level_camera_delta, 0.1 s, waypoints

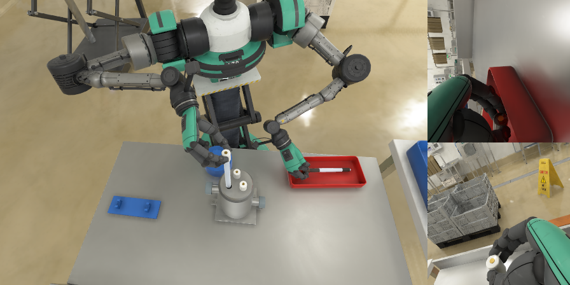R -14 477 279, 78 51 -36, -41 0 -91, 15, tips 14 33 124, 24 62 125, 6 63 125, -10 43 56, -22 42 51. L 280 838 402, 71 70 -1, 1 1 100, 13, tips 15 -34 123, 24 -61 124, 6 -63 124, -10 -43 56, -22 -42 51. Base. Camera 870, -7 83 55, 100 8 0

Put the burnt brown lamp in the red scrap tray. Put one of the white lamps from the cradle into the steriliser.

R501500500500500500485t503527489i498485494m499486494r500500500l501499501 L500510500500500501487t500497499i500501500m500502500r500500500l500500500 B500500500
